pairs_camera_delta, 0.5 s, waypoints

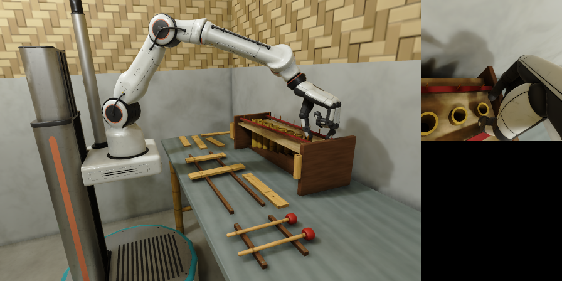R 382 -20 845, 6 96 28, 93 5 -37, 22, tips 21 36 176, 22 96 178, 9 62 105, -14 57 93, -31 55 84. Base. Camera 434, -4 -96 -29

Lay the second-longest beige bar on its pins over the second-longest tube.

position x=-2 y=-27 z=-8 rotation rx=+0.2 ry=-0.1 rz=+0.6 grip=-2 thumb thumb_x=+0 thumb_y=+0 thumb_z=+0 index index_x=+0 index_y=+0 index_z=+0 middle middle_x=+0 middle_y=+0 middle_z=+0 ring ring_x=+0 ring_y=+0 ring_z=+0 little little_x=+0 little_y=+0 little_z=+0 | base forward=+0 left=+0 turn_left=+0.0
